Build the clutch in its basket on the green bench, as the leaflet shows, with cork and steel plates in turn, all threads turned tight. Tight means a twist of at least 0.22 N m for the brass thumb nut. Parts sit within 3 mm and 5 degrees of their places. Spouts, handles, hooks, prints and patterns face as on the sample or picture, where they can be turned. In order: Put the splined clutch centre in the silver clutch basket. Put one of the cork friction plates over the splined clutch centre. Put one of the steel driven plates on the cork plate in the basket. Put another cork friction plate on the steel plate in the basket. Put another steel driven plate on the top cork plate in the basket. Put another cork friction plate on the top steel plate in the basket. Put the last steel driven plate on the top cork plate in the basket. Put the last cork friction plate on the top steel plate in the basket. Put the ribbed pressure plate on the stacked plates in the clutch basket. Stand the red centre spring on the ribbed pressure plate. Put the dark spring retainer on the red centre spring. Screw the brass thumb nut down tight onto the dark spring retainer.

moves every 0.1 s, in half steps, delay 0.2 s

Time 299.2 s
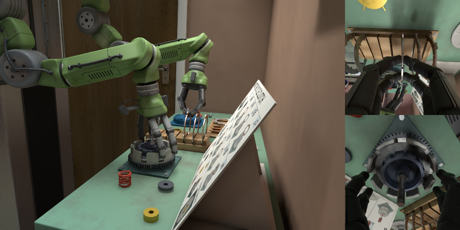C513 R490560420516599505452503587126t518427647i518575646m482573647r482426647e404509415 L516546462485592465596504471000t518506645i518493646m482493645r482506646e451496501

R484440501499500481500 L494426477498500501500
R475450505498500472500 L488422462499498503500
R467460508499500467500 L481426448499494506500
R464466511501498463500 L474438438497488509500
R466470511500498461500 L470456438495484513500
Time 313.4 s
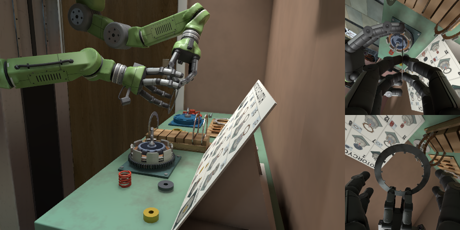C513 R500526438595529506477557579117t518433648i518566648m482566648r482434648e369508405 L504519442476584450595531506000t518505646i518494646m482494645r482505645e448481499

Rt500495498i500507497m500506497r500494497
Rt500497499i500505498m500505498
Rr500493498
hold
hold
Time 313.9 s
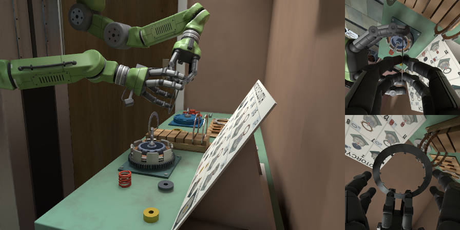C513 R502526438595529506477557579116t518433647i518566647m482565647r482435647e370508406 L504519442476584450595531506000t518505646i518494646m482494645r482505645e448481499

R497498502t500507500i500495500m500495500r500505500
Ri500495500
R497498502i500495500m500495500r500505500
Ri500496500m500497500r500503500
Rt500500501i500496501m500496501r500504501
Rt500501501i500495501m500494501r500505501
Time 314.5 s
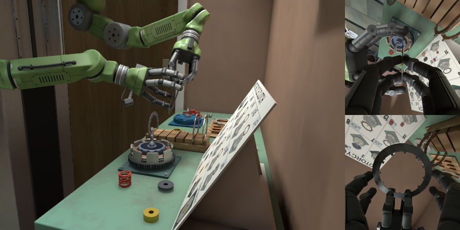C513 R501526439595529506477557579107t518439647i518562647m482562647r482439647e370508406 L504519442476584451595531506000t518505646i518494646m482494645r482505645e448481499

Rt500504501i500494501m500493501r500507501
hold
Rt500505500i500495500m500496500r500504500 Lt500485492i500523488m500522488r500478488
R497500499t500505500i500494500m500497500r500503500 Lt500495498i500508497m500508497r500492497
Rt500504500i500495500r500501500 L497500499t500501500i500499500m500499500r500501500
R497502499i500496501m500501500r500499500 L498496501t500501500m500499500
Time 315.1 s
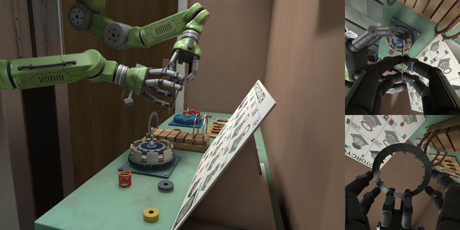C513 R501526439595529506478557579104t518439647i518559647m482553648r482446648e370508406 L504519442476584451595531506000t518505646i518494646m482494645r482506646e448481499

R497502499t500502501i500497501m500502500r500498500 L501490504t500502499i500499499m500498499r500501499
R495508496t500502500i500498500m500503499r500497499 L504478512t500502499i500498499m500498499r500501499
R493512493t500501500i500498500m500503499 L506470520500502500500t500505500i500496500m500495500r500504500
R493510490500502507500r500498500 L509480520501506497500t500505501i500495501r500506501
R493506490500502514500m500502500r500498500 L511496519502510492500t500504501m500496501
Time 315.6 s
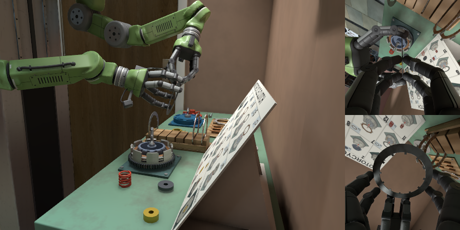C513 R501528438595529506477557579104t518440647i518559647m482555647r482445647e369508406 L506515444476583450595531506003t518509645i518490646m482491645r482509646e449479500

R492506488500504522500i500498500 L518514522503516486500t500503501
R491506487500504529500 L527528528505524482500
R490508485501504536500t500501500i500499500m500501500 L533538533506528477500
R490506485502504538500r500499500 L536544538506528477500m500499500
R490506485500506539500 L536546541506526477500
